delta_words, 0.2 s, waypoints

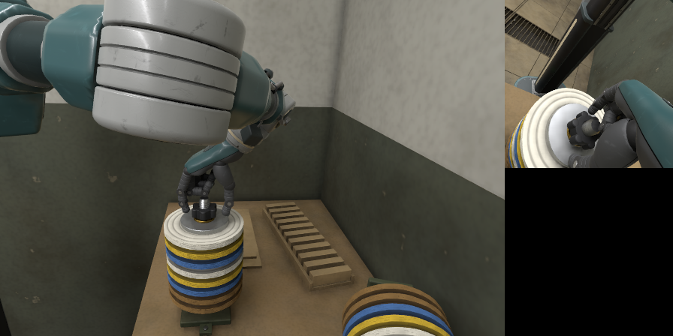R -76 288 536, 0 100 0, -100 0 8, 39, tips 15 11 124, 14 85 125, 6 43 75, -10 40 66, -21 39 60. Base. Camera 527, 1 36 93, 100 -4 0

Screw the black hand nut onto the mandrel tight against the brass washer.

R left 2 tipaway 0 close 1t500500500i501498500m500500500r500500500l501500500 B500500500
